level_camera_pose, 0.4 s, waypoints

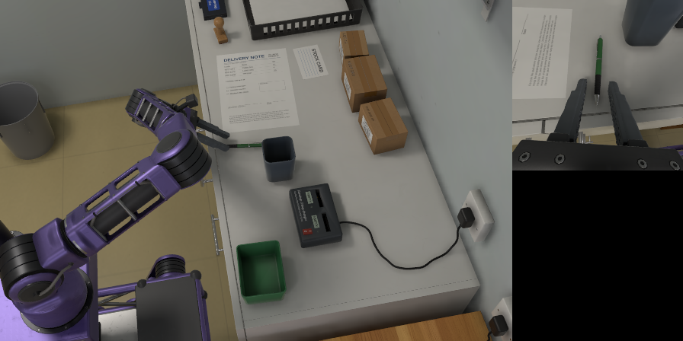R -147 1256 941, 76 65 0, 0 1 -100, 30. Camera 1284, -4 83 56, 100 5 0
R463814485576565500500501400030

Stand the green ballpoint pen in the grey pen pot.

R465818485576565501500501400030
